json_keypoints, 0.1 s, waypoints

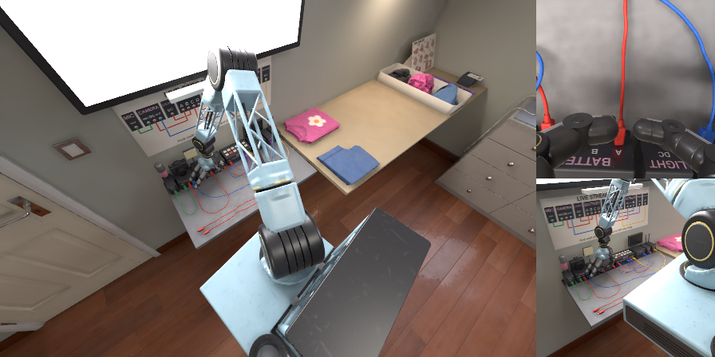R 715 -127 60, 5 4 -100, 12 99 5, 13, tips 0 -19 158, 30 125 157, 0 17 160, -30 124 157. Base. Camera -9 151 995, 41 -42 -81, -72 -69 0
{"arm": {"points": [709.3, -132.8, 180.0, 713.4, -143.8, 59.4, 717.3, -111.2, 61.1], "thumb": [0.0, -19.0, 158.0], "index": [30.3, 124.7, 157.0], "middle": [0.0, 17.1, 160.3], "ring": [-30.3, 124.4, 157.1]}, "base": [0.0, 0.0, 0.000]}

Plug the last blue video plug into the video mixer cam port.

{"arm": {"points": [682.4, -165.4, 189.9, 685.5, -179.4, 69.2, 689.9, -140.2, 71.2], "thumb": [0.0, -23.0, 158.0], "index": [30.3, 124.7, 157.1], "middle": [0.0, 19.6, 160.2], "ring": [-30.3, 124.3, 157.2]}, "base": [0.1, 0.0, 0.001]}
